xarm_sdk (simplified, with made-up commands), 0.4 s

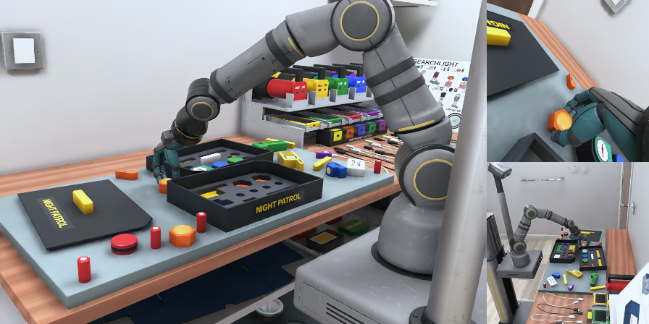R 527 199 44, 0 0 -100, 100 1 0, 36, tips 13 14 105, 17 63 106, 3 63 106. Base. Camera -234 694 360, 70 -66 -29, -68 -73 4
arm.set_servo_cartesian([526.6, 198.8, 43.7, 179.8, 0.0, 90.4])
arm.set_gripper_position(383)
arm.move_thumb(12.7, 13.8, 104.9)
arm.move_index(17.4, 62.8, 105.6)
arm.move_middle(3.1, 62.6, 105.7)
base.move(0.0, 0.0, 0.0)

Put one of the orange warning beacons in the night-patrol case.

arm.set_servo_cartesian([521.4, 192.3, 75.7, 179.9, 0.1, 87.9])
arm.set_gripper_position(208)
arm.move_thumb(13.7, 28.6, 101.9)
arm.move_index(17.4, 54.7, 103.5)
arm.move_middle(4.1, 58.7, 103.7)
base.move(0.1, 0.0, 0.0)
